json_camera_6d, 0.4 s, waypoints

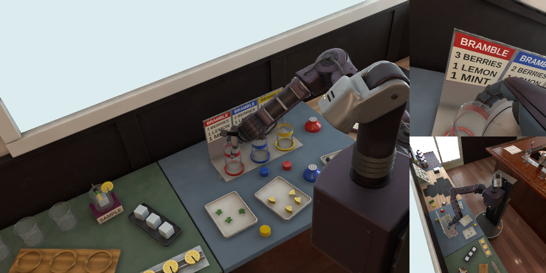R 87 39 1278, -20 75 63, -3 -65 76, 49, tips 12 6 105, 20 68 105, 5 69 105, -8 35 47, -18 35 43. Base. Camera 966, -14 -75 -64
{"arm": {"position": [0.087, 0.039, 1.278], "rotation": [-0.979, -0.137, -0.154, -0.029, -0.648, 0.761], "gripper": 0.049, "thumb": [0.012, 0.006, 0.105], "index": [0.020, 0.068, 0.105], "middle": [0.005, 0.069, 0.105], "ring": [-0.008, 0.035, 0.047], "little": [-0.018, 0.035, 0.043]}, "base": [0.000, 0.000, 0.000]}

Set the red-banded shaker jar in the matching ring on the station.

{"arm": {"position": [0.089, 0.049, 1.290], "rotation": [-0.979, -0.136, -0.153, -0.028, -0.648, 0.761], "gripper": 0.034, "thumb": [0.014, 0.025, 0.103], "index": [0.019, 0.058, 0.104], "middle": [0.005, 0.059, 0.103], "ring": [-0.009, 0.035, 0.047], "little": [-0.018, 0.035, 0.042]}, "base": [0.000, 0.000, 0.000]}
